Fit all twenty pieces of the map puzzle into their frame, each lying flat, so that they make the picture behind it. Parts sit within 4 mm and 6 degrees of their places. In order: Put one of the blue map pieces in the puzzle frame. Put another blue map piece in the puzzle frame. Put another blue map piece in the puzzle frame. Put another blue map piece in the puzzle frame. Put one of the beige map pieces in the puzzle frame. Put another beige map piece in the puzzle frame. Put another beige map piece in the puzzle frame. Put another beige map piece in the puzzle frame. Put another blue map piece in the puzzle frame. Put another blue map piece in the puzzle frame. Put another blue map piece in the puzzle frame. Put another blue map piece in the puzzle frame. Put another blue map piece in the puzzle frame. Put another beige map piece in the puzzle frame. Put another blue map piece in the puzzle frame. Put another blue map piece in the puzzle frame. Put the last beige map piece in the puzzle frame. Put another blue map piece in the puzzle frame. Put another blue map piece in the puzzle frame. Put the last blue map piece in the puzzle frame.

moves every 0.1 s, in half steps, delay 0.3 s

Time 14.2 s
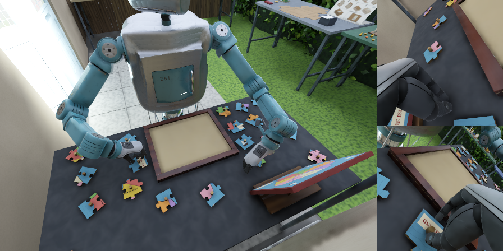C548 R448661342500600500586500551014t515526624i515568625m506544574e382626377 L564665333500600500576500565000t515463624i517449625m506456574e584626416

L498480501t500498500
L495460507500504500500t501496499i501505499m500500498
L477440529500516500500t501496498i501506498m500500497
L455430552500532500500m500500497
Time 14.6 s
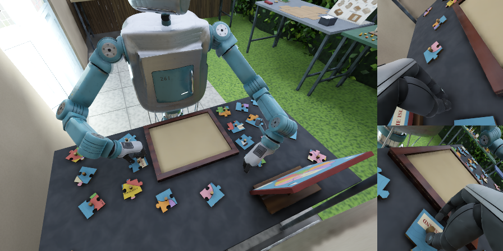C548 R448661342500600500586500551014t515526624i515568625m506544574e382626377 L564664333500600500576500565000t515460625i516448626m506456574e584625416

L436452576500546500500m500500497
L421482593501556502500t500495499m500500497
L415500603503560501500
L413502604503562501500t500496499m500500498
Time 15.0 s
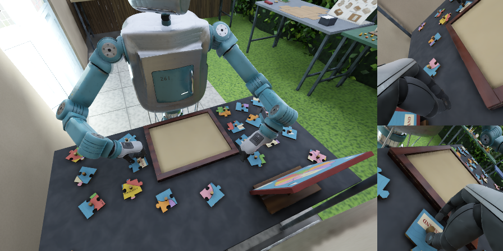C548 R448661342500600500586500551014t515526624i515568625m506544574e382626377 L558652340500600499585500553000t515461624i517449625m506456571e586624418

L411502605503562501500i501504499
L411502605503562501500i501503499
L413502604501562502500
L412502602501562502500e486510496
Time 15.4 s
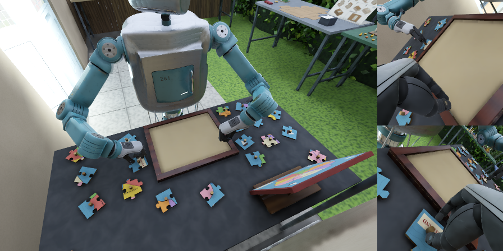C548 R448661342500600500586500551014t515526624i515568625m506544574e382626377 L541651362500600499599500513000t515460625i517449625m506456569e587627423

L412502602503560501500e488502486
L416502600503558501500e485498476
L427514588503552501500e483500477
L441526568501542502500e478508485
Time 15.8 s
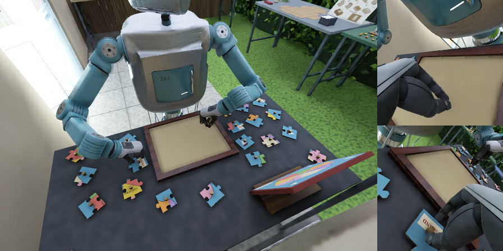C548 R448661342500600500586500551014t515526624i515568625m506544574e382626377 L523651383500600499595499470000t515460624i517449625m506456568e585631424

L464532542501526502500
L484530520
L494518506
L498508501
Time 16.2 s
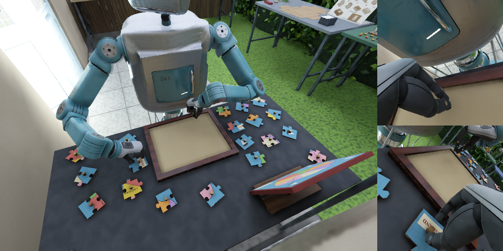C548 R448661342500600500586500551014t515526624i515568625m506544574e382626377 L510655400500600499580499440000t515460624i517449625m506456568e581631420

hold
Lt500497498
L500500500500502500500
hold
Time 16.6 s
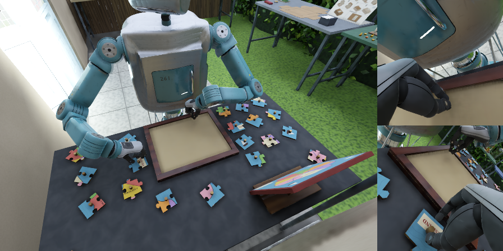C548 R448661342500600500586500551014t515526624i515568625m506544574e382626377 L509658401500600500579500438000t515460624i517449625m506456568e580633421

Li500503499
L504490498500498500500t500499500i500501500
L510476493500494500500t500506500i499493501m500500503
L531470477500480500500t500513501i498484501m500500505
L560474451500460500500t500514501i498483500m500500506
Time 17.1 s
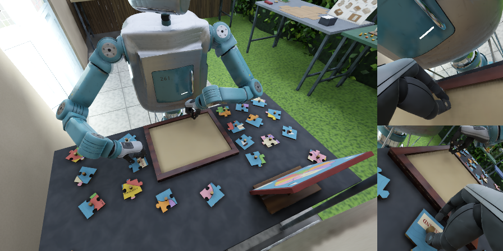C548 R448661342500600500586500551014t515526624i515568625m506544574e382626377 L509658401500600500578500438000t515461624i517449625m506456568e580633421

L585482434500446500500t500510500
L598492424500438500500
L601498422500434500500
L602500420500434500500
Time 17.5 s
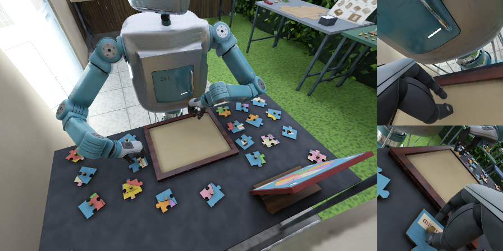C548 R448661342500600500586500551014t515526624i515568625m506544574e382626377 L517653394500600500589500454012t515473625i515435626m506456574e588628425

L602500420500434500500
L600502420499434498500
L600502420499434498500t500500501
L600500420499434498500
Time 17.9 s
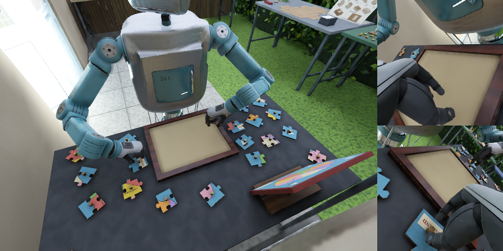C548 R448661342500600500586500551014t515526624i515568625m506544574e382626377 L535652380499600500600501494017t515475624i515431626m506456575e595625432

L600500420499434498500t500499500
L600502420499436498500
L587514430499444498500
L564534447499456498500
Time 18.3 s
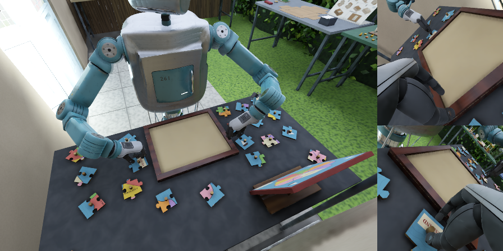C548 R448661342500600500586500551014t515526624i515568625m506544574e382626377 L556652362499600501591500541017t515476625i515431626m506456575e599621435

L541544466499472498500
L518542483499486498500
L503530494
L499514498
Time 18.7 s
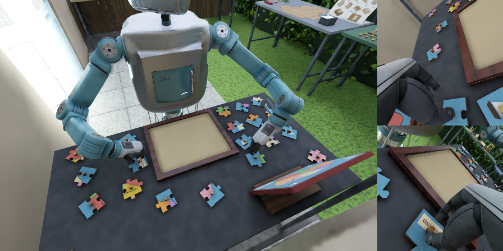C548 R448661342500600500586500551014t515526624i515568625m506544574e382626377 L574655348499600501568500573016t515475624i515431626m506456575e598620433

hold
hold
L498506501t500498500i500504499
L498514501t500496500i500507499
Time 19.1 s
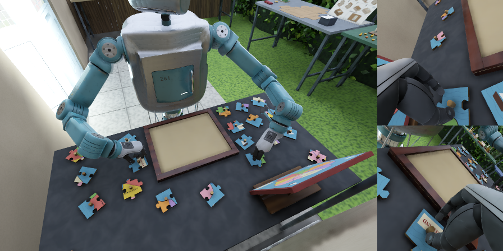C548 R448661342500600500586500551014t515526624i515568625m506544574e382626377 L577661346500600500563500578016t515475624i515431626m506456575e597622433

L500516500i500506500
L500514500498500501500t500496500
L500510500t500497500i500504500
L500506500t500497500i501505500
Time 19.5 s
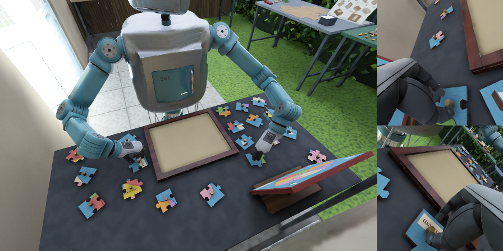C548 R448661342500600500586500551014t515526624i515568625m506544574e382626377 L577663346500600500563500577011t515472624i515435625m506456575e597623433

L500502500t500497500i501505500
L500502500t500496500i501505500
Lt500496500i500505500
Lt500501500i500502500
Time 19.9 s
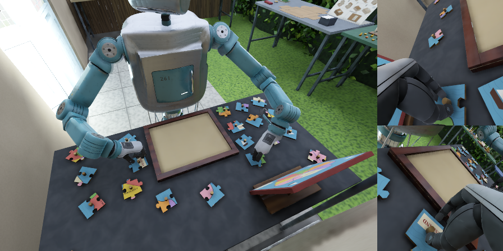C548 R448661342500600500586500551014t515526624i515568625m506544574e382626377 L577665346500600499563501577004t515468624i516441626m506456575e596624433

Lt500497499i500505498m500500498
L500498500m500500497
L498480501t500494499i501505499m500500497
L492458507500504500500i501505499m500500497
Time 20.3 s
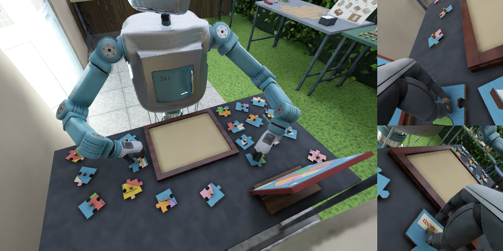C548 R448661342500600500586500551014t515526624i515568625m506544574e382626377 L577665346500600499563501577003t515468624i516443626m506456575e596624433

L471438522500518500500m500500497
L447432540500532500500m500500497
L422452561500548500500
L405480577503558501500
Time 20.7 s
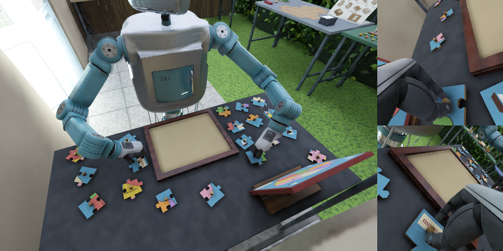C548 R448661342500600500586500551014t515526624i515568625m506544574e382626377 L575659347500600499565501576002t515467624i516444626m506456571e597622433

L395498584503564501500
L393502583501566502500
L393502583501566502500
L393502583501566502500
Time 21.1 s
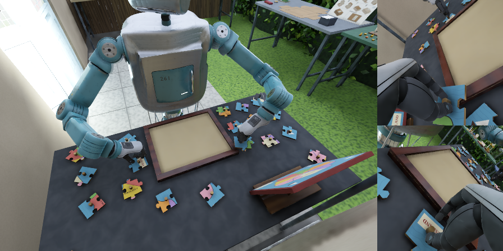C548 R448661342500600500586500551014t515526624i515568625m506544574e382626377 L559651360500600500587500549002t515467625i516444626m506456568e599621435

L393500583503566501500
L393500583503566501500
L395500582501566502500
L397502579501564502500
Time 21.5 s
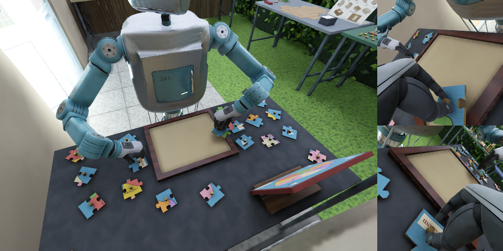C548 R448661342500600500586500551014t515526624i515568625m506544574e382626377 L537651378500600499600500504002t515467625i516444626m506456568e597624434

L412514568501554502500
L431526553500542500500
L459532534500524500500
L481528515501510502500
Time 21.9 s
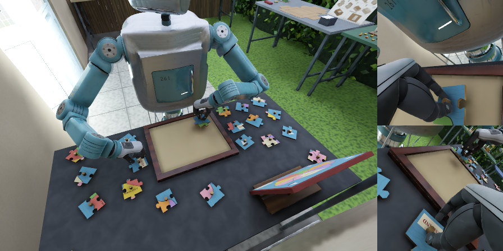C548 R448661342500600500586500551014t515526624i515568625m506544574e382626377 L514652397500600500589500455002t515467625i516444626m506456568e585630424

L495518503
hold
L500502500500500500500
hold
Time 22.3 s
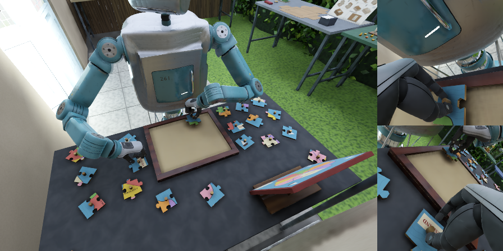C548 R448661342500600500586500551014t515526624i515568625m506544574e382626377 L509658401500600500584500445002t515467625i516444626m506456568e581633423

hold
R500502500t500505500i500495500
R500508500 L502500499501498502500
R502512499i500495500 L502502499
R502512499501500502500t500504500i500494500 L503506501
R499510498t500504500i500495500 L501510502
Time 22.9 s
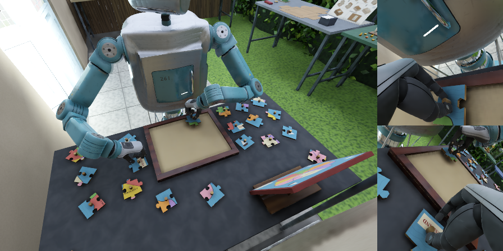C548 R448661342500600500586500551013t515527624i516567626m506544574e382626377 L509658401499600500584501445002t515467625i516444626m506456568e581634423

R499508498t500504500i501494500 L500512500t501495499
R500508500t500504500i501494500 L500512500
Rt500502500i500497500 L499510503
R500504500t500503499i500496498m500500499 L499506503
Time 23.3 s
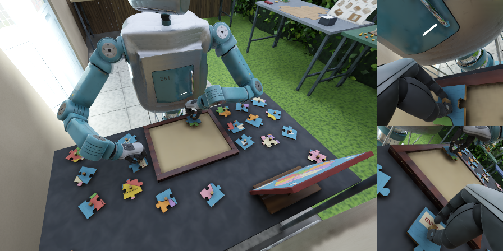C548 R448664342500600500586500551003t515533624i516559626m506544574e382627377 L509660401499600501584501446002t515467625i516444626m506456568e581634425

Rm500500497
Rt500506498i501494498
Rt500506499m500500497
Rm500500497
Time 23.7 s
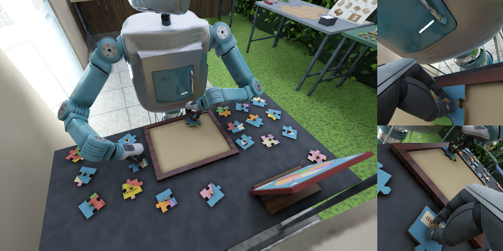C548 R448665342500600500586500551001t515534625i516557626m506544574e382627377 L509661402499600501584501446002t515467625i516444626m506456568e581635425

R501494502 Lt501497499i500503499
R500476504500498500500 Lt500499500i500501500
R504456511500488500500 Lt500501500i500499500
R509434529500470500500 Lt500502500i500498500
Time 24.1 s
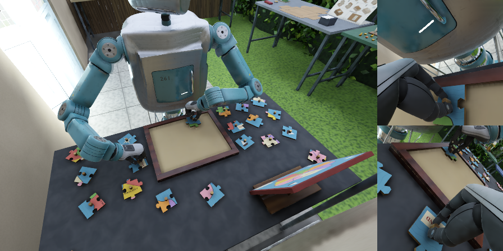C548 R448665342500600500586500551001t515534625i516557626m506544570e382627377 L509661402499600501584501446002t515467625i516444626m506456568e581635425

R516434550500452500500e518480470 Lt500502500i500498500
R521460564500438500500e518472465 Lt500503500i500497500
R523486572500430500500e519468464 L502494499t500506500i499491500m500500502
R524498573500428500500e523468463 L506474499500496500500t500507499i499490499m500501503
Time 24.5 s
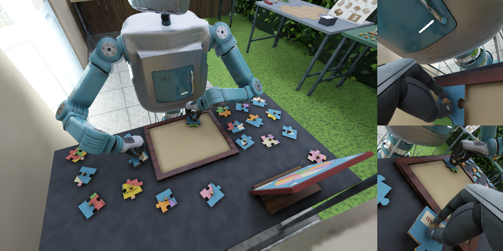C548 R450653348500600500574500567001t515534625i516557626m506544569e384623373 L509661402499600501584501446005t515469625i516442626m506456568e581635425

R524500573502428499500e531470460 L528458496498490501500t500504499m500501503
R524500573503430501500e540470460 L568456491500478500500m500500502
R525500575502430499500e549470460 L603466485500464500500m500500502
R525500575500430500500e556468460 L626482484500456500500m500500502
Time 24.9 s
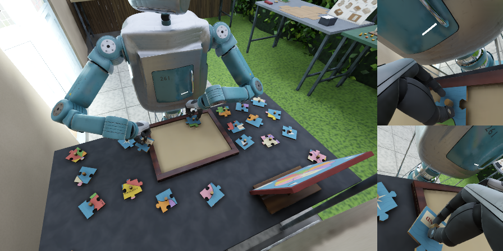C548 R455651361500600499538501593001t515534625i516557626m506544569e387619367 L510658402499600500585501447014t515474624i515434626m506457571e582634425

R522506570500434500500e562476464 L632496483500454500500m500500502
R518518558501444502500e561486474 L635500481500454500500
R513528545503458501500e550494482 L635502481502454499500
R507530526502474499500 L635500481501452497500i500501500
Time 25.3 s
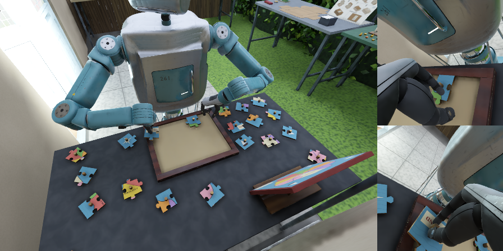C548 R460651376500600499487501599001t515534625i516557626m506544569e396612359 L532652398498600500596502471016t515475624i515431625m506457573e596626437

R502524512500488500500 L634500479499452498500
R500514504500496500500 L634500479499454498500
L635502481500454500500
L635500481502454499500
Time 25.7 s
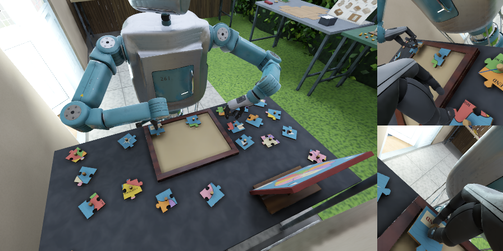C548 R463657385500600500461500592001t515534625i516557626m506544569e407611355 L563652393499600499600501510016t515475624i515431625m506457574e608611459

Rt502505499i501495499m500500499 L635500481501452497500
L633500480501452497500
L633502480499452498500e504488498
L634500479499454498500e502496483
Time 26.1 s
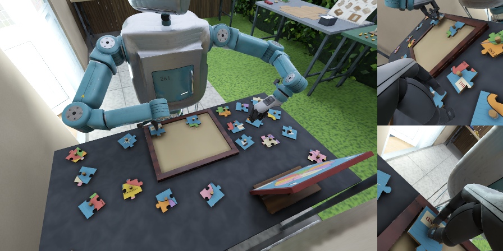C548 R463658385500600500460500592001t515534625i516557626m506544569e407612355 L588652389499600500593501538016t515475624i515432625m506457574e610605465

L625510482501458497500
L599530485501466497500
L568544488502474499500
L536544492502486499500
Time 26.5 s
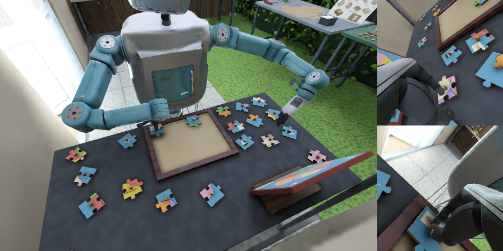C548 R463658385500600500461500592001t516534625i516557626m506544568e407611355 L620652384499600499572501569016t515475624i515432625m506457574e611604463

L511534496
L502518499
L500506500499500498500
hold
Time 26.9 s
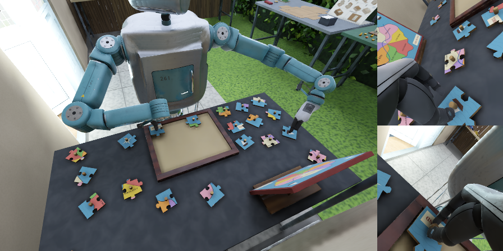C548 R463658385500600500461500592001t516534625i516557626m506544568e407611355 L629660382499600500563501578016t515475624i515432625m506457574e610608458

hold
Li500501500
R500500500500498500500 L498504501t500497501i500505500
R501500497503496501500 L497508499
R501504497503494501500 L499512498t500496500i500505500
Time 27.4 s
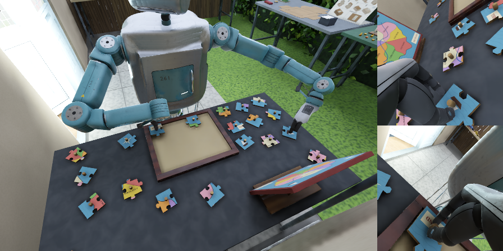C548 R463658385500600500461500592001t516534625i516557626m506544568e407611355 L629661382500600499563500578016t515475624i515432625m506457574e610608458

R499508498 L500512500t500495500i500505500
R500510500t500506498 L500510500t500495500i500505500
R498512501 L498508501t500496500i500505500
R498512501 L500508500t500495500i501505500
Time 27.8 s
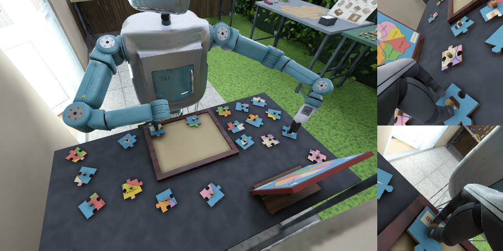C548 R463659384499600501458499591001t516534625i516557626m506544568e408612355 L629663382500600499563500578009t515471624i515437626m506457574e609609458

R496510502 Lt500495500i501506500
L500502500t500499500i500503500
R498502501 Lt500496498i500505498m500500499
L500502500m500500497
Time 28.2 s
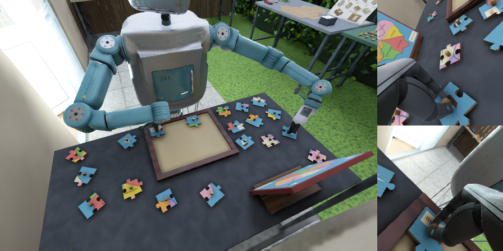C548 R462661385499600501458499591001t516535624i516557626m506544568e407613356 L629665382500600499563500578002t515466625i516442626m506457574e609610458

Lt501493498i501506498
Rt500505499 Lm500500497
Rt500503499i500498499 L497488499
Rt500500499i500501500 L495468498m500500497
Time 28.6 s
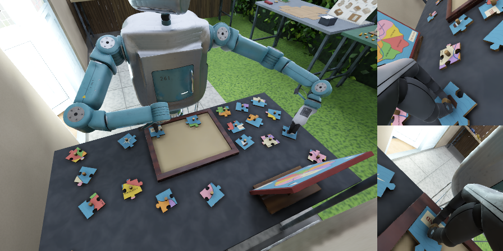C548 R462661385499600501458499591001t516534625i516557626m506544568e407613356 L629665382500600499563500578002t515467624i516444625m506457572e609610458

Rt500499500 L477446492500502500500
Rt500498500i500502500 L450430484500508500500
Rt500498500i500502500 L418442474501512502500
Rt500497500i499504500 L392470465501516502500
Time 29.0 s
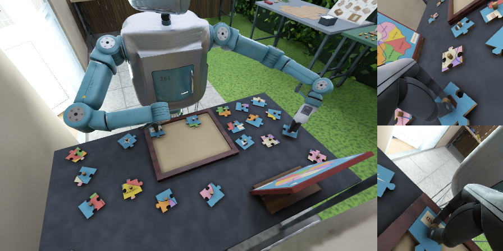C548 R462661385499600501458499591002t515533624i516558626m506544568e407613356 L627659381500600499563500577001t515466624i516443626m506457569e610607459

R498488496t500492500i499510500m500500502 L377494462500518500500
R494470494500502500500t500493500m500499503 L374500461500518500500e494518476
R473458476500510500500t500496500m500500505 L373500460500518500500
R445456453500518500500m500499503 L373500460499518503500
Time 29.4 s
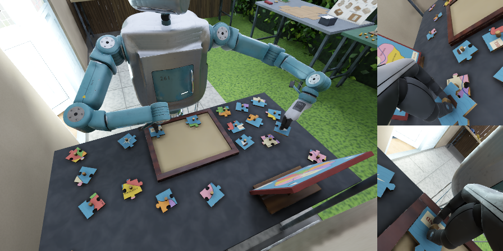C548 R462661385499600501458499591008t515529625i516562626m506544569e407613356 L606651375500600500571500570001t515466624i516443626m506457568e610607459

R419468430500526500500m500500502 L373500460499518503500
R406486419500530500500i500500499m500500502 L376498460500516500500
R401498415500532500500 L374500461500516500500
R400502413499532503500 L374500461498518501500
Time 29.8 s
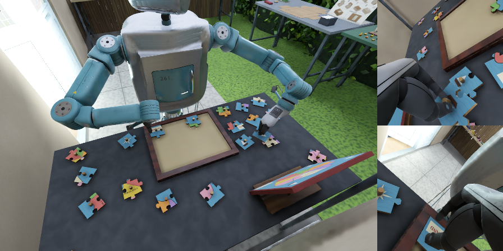C548 R454653378500600501466499594015t515525625i515569626m506543573e400608356 L583651369500600500579500562001t515466624i516443626m506457568e608611452

R401500415499534503500e432466539 L373500460498518501500
R401500415498534501500e446468534 L376500460500518500500
R400500413498532501500e459476529 L376500460501518502500
R400500413498532501500e473484522 L376500460501518502500
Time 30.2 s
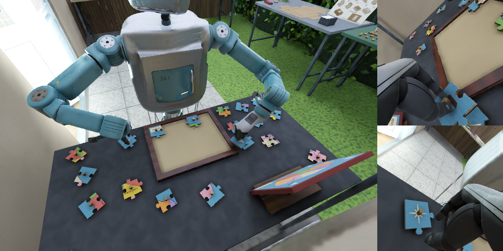C548 R433652361500600501489499599015t515525625i515568625m506543574e379601365 L557651361500600500586500551001t515466624i516443626m506457568e601619438

R403500414498532501500e487488509 L373500460498518501500
R403502414498532501500e499492498 L373500460498518501500
R416516425498528501500 L376500460498516501500
R434536442498520501500 L376498460500516500500
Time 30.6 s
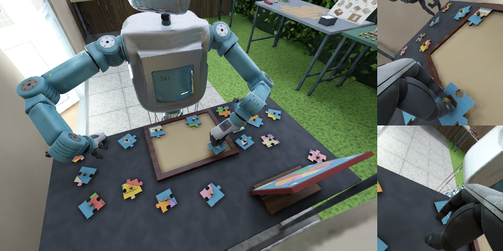C548 R412652343500600501513499599015t515525625i515568625m506543574e370596371 L530651353500600501592500540001t515466624i516443626m506457568e589623421

R460546465499512503500 L374498461500518500500
R483542482499506503500 L376500460498518501500
R496528493 L391508466498516501500
R502512499498500501500 L410520474498512501500e425480466
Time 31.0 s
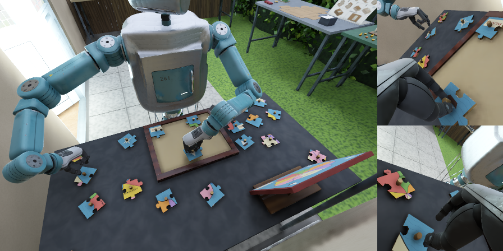C548 R395658329501600501532499595015t515525625i515568625m506543574e372597369 L500651344500600501597500526001t515466624i516443626m506457568e566622401

L439528481498508501500e454480477
L469530489498504501500e482484487
R500500500 L491524496e500492496
L499510498
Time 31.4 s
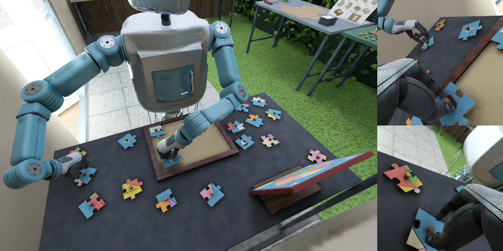C548 R394661328500600501533500594015t515525625i515568625m506543574e374598368 L481655339500600500599500517001t515466624i516443626m506457568e550618393

L500502500
hold
hold
Rt500504500i500498500
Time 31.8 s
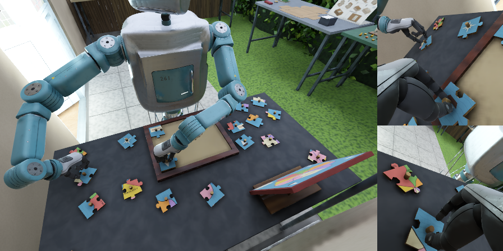C548 R394661328500600500533500594015t515525625i515568625m506543574e374598368 L479658338500600500599500516001t515466624i516443626m506457568e550617393

R500504500t500506500i500497500 L502500499499498503500
R500510500i500497500 L502502499500496504500
R502512499t500505500i500496500 L503506501500496504500
R502510499t500504500 L501508502
R500510500t500505500i500496500 L500510500
R500508500t500505500i500496500 L499512498
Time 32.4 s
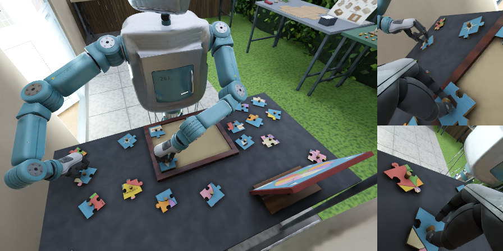C548 R394663328500600500533500594009t515530625i516566625m506543574e374599368 L480658338498600500598502518001t515466624i516443626m506457568e551618394

R500506500t500505500i500496500 L498512496
R500504500t499505500i500496500 L498510496
Rt500501500i500499500 L499506498
Rt500503498i500497499m500500498
